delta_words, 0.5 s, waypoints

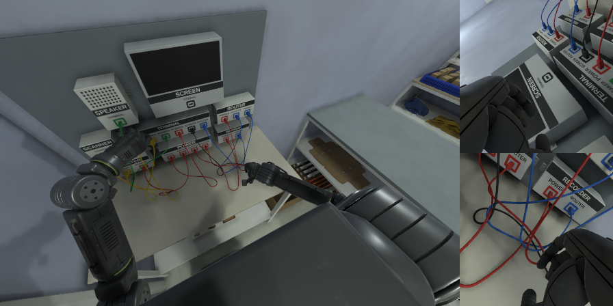R 85 644 360, -7 100 0, -23 -1 97, 17, tips 14 18 91, 14 60 92, 6 37 62, -8 34 56, -18 33 50. L -294 336 325, -46 18 87, -88 0 -47, 14, tips 14 -21 90, 14 -58 91, 5 -37 62, -8 -34 55, -18 -33 50. Base. Head -25 52. Camera 1575, 0 79 61, 100 0 0

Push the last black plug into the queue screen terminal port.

R right 104 down 52 away 47 cw 37 tipleft 5 close 1t500500500m500500499r500500500l500500500 L right 0 tipaway 0 open 1t500500500i500500500m500500500r500499499l500500500 B500500500
